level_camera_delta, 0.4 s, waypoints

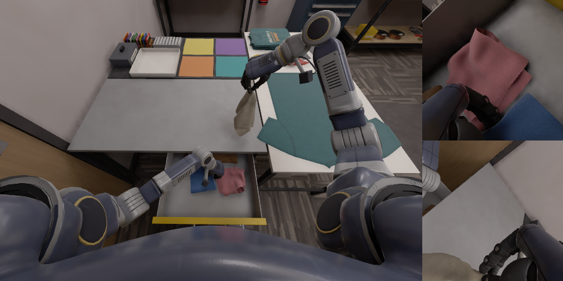R 148 373 439, 0 97 26, -100 0 0, 0, tips 14 38 125, 25 49 125, 9 52 126, -10 43 56, -22 42 51. L 5 785 228, -32 95 0, -95 -32 0, 19, tips 15 -30 124, 25 -62 126, 6 -65 126, -10 -41 62, -21 -40 56. Base. Head 0 60. Camera 1436, 0 87 50, 100 0 0

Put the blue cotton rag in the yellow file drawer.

R500500500t504530487i495488495m496487493r500500500l500500500 L511500499500499491508t500504500i499495499m500497498r500500503l500501504 E501500
